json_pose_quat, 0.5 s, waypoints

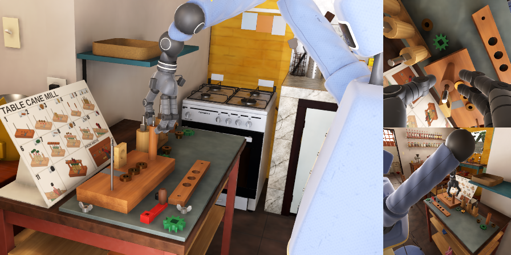R 674 26 173, 13 5 -99, -94 32 -11, 42, tips 0 -33 177, 15 31 178, -15 31 178. Base. Camera -29 1018 573, 47 -82 -32, -85 -52 6
{"arm": {"position": [0.674, 0.026, 0.173], "rotation": [0.069, -0.581, 0.811, -0.019], "gripper": 0.042, "thumb": [0.000, -0.033, 0.177], "index": [0.015, 0.031, 0.178], "middle": [-0.015, 0.031, 0.178]}, "base": [0.000, 0.000, 0.000]}

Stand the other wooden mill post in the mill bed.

{"arm": {"position": [0.677, -0.067, 0.195], "rotation": [0.082, -0.523, 0.848, -0.014], "gripper": 0.041, "thumb": [0.000, -0.032, 0.177], "middle": [-0.015, 0.032, 0.178]}}
